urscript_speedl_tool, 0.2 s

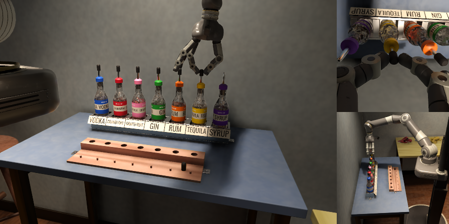R 130 122 896, -8 100 2, -97 -9 23, 13, tips 0 -17 174, 30 95 176, 0 18 178, -30 94 176. Camera 406, 0 31 95, 100 -1 0

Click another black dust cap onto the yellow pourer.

speedl(in_tool([0.003, 0.002, -0.027, 0.00, 0.00, 0.00]), a=5)
rq_move(217)
set_thumb([0.000, -0.030, 0.005])
set_index([0.000, 0.068, -0.036])
set_middle([0.000, 0.024, 0.000])
set_ring([0.000, 0.066, -0.035])
